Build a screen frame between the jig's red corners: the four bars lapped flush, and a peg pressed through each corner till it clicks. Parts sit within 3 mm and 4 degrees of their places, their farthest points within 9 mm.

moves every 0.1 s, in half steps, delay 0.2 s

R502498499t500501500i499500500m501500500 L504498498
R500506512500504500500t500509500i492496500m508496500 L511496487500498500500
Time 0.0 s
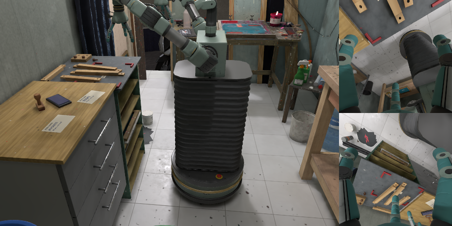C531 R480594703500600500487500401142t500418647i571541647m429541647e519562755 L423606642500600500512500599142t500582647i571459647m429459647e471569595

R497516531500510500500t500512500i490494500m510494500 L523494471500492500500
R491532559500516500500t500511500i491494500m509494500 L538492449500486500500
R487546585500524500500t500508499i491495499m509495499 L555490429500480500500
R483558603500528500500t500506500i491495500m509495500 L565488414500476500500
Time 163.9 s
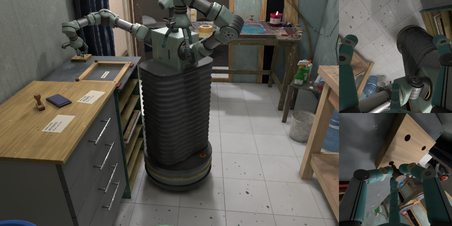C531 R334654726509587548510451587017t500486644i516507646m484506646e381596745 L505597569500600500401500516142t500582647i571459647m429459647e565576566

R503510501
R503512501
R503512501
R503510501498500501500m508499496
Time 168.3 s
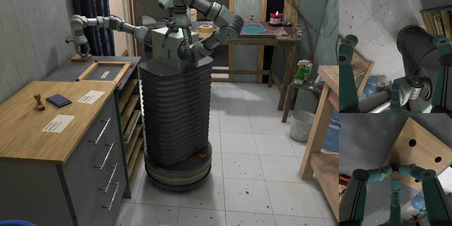C531 R334658728500600499513501599015t500484645i514507645m487507644e389612771 L505597569500600500401500516142t500582647i571459647m429459647e565576566

R529406461500492500500
R551436426500486500500
R569468401502482499500
R575486391502482499500
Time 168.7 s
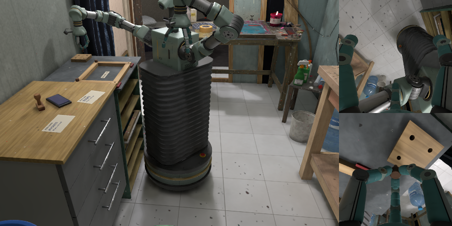C531 R337642724500600499510501599015t500484645i514507645m487507644e389604768 L505597569500600500401500516142t500582647i571459647m429459647e565575566

R578494389500480500500
R578498389500480500500
R578498389500480500500i476488484m523488485
R578498389500480500500
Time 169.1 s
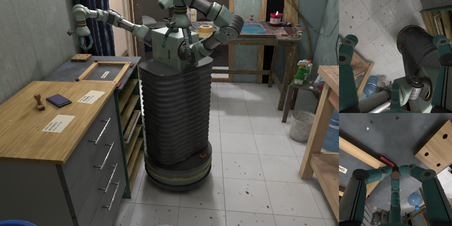C531 R349639705499600500499500600015t500484645i514507645m487507644e387600762 L505597569500600500401500516142t500582647i571459647m429459647e565575566

R578498389499480498500
R578498389499480498500
R578498389499480498500
R576498390498480501500
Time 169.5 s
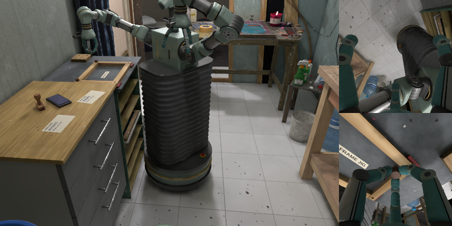C531 R363639685499600501487499599015t500484645i514508645m486507645e383597752 L505597569500600500401500516142t500582647i571459647m429459647e565575566

R576498390498480501500
R576498390499480498500
R576498390499480498500
R576498390499480498500
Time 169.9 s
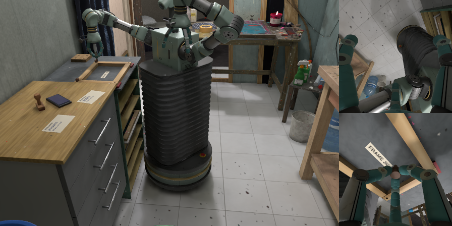C531 R376639665499600501474499597015t500484645i514508645m486507645e379594736 L505597569500600500401500516142t500582647i571459647m429459647e565575566

R576498390500480500500
R576498390500480500500
R576498390498480501500
R576498390497480499500
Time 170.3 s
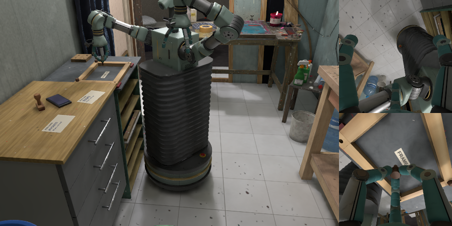C531 R390639646499600501463499593015t500484645i514508645m486507645e378592716 L505597569500600500401500516142t500582647i571459647m429459647e565575566

R576498390497480499500
R573504396500480500500
R560526417500484500500
R542550443500488500500
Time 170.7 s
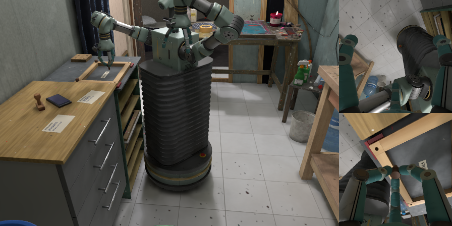C531 R403640626499600501452499588015t500484645i514508645m486507645e382590695 L506597569500600500401500516142t500582647i571459647m429459647e565575566

R521562472
R507560492
R501540502
hold
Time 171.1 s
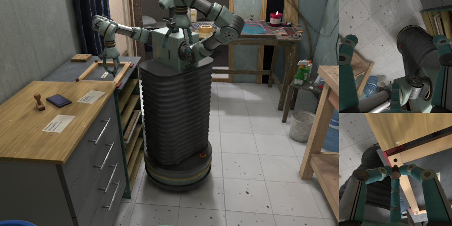C531 R411648616499600502446498584015t500484645i514508645m486507645e386593681 L506597568500600500401500516142t500582647i571459647m429459647e565575566

hold
hold
Rt500516491i476489484m523489485
hold
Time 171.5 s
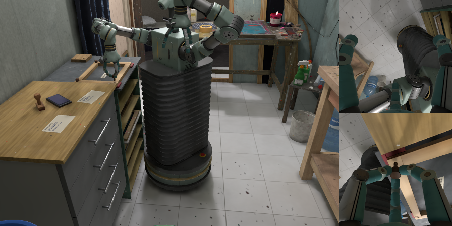C531 R410652616499600501446499584015t500484645i514508645m486507645e385596680 L506597569500600500401500516142t500582647i571459647m429459647e565575566

hold
R498498505
R498498505
R498498505
hold
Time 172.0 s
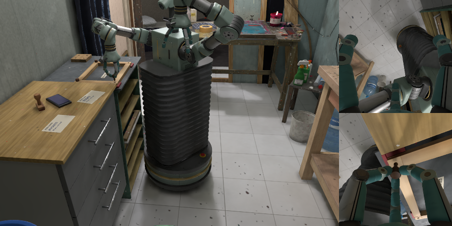C531 R410652616499600501446499584015t500485644i514508645m487508645e385597680 L506597569500600500401500516142t500582647i571459647m429459647e565575566

hold
hold
R500504504497500499500
R502512504495500498500
R502518504
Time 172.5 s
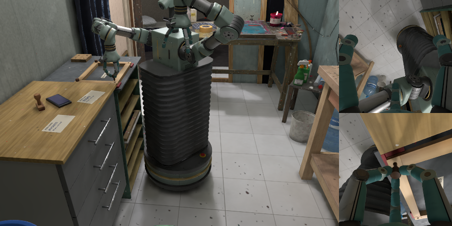C531 R410652616499600501446499584015t500485644i514508645m487508645e385597681 L506597569500600500401500516142t500582647i571459647m429459647e565575566

R500518504
R500510504
hold
hold
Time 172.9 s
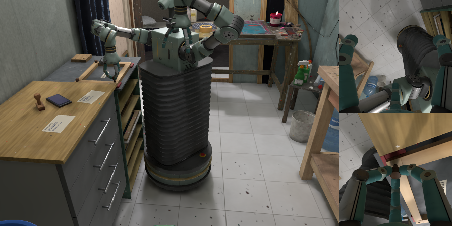C531 R410655616500600499446501584015t500485644i514508645m487508645e383599682 L506597569500600500401500516142t500582647i571459647m429459647e565575566

hold
R502506504
R501514502
R501520502
R499522503
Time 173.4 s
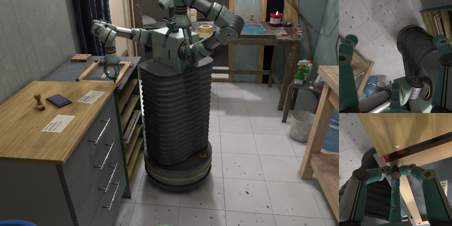C531 R410656616500600499446501584015t500485644i514508645m487508645e383600682 L506597569500600500401500516142t500582647i571459647m429459647e565575566

R500526504
R500524504
R500528504
R500532504
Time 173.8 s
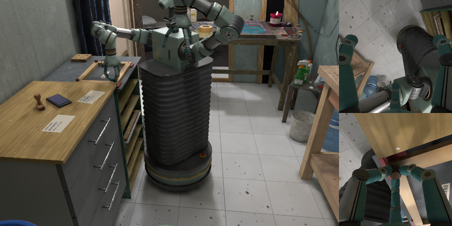C531 R410659616500600499446501584015t500485644i513508644m486508644e383602682 L506597569500600500401500516142t500582647i571459647m429459647e565575566

R499532503t500516491i478487485m522487485
hold
hold
hold
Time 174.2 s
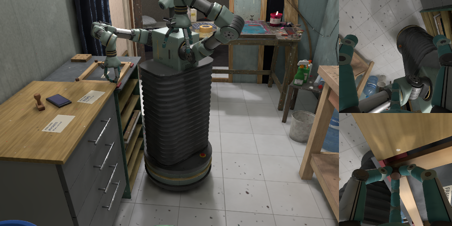C531 R410661616500600498446501584015t500485644i514508644m486507644e382603681 L506597569500600500401500516142t500582647i571459647m429459647e565575566

hold
R500510504
R500500504t500512494i483490490m517490490
R500498504t500504498i494497497m506497497
Rt500499500i500501500m500501500
R502500504t500498500i501501500m499501500
